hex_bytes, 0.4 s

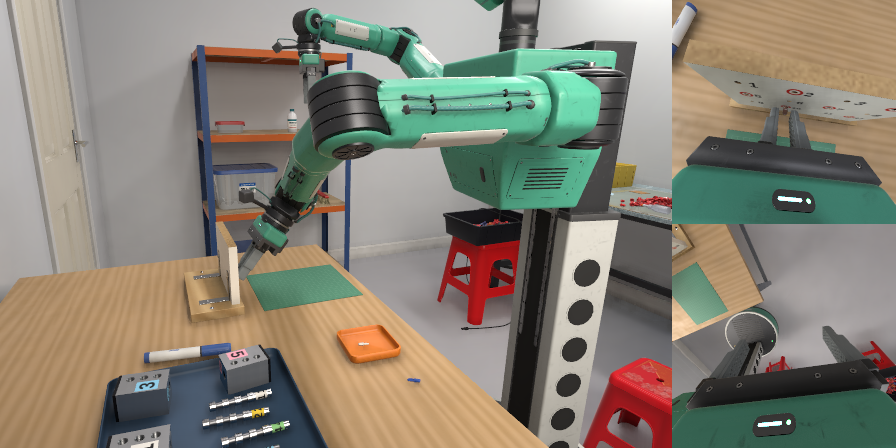R -79 -12 1353, 0 100 0, -17 0 99, 110. L -201 349 884, -56 80 -22, -37 0 93, 16. Base. Camera 406, 0 26 96, 100 -1 0

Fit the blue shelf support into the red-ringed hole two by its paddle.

7FC8007FE80080080000078E7F97AA8027F57F0CF3800800800
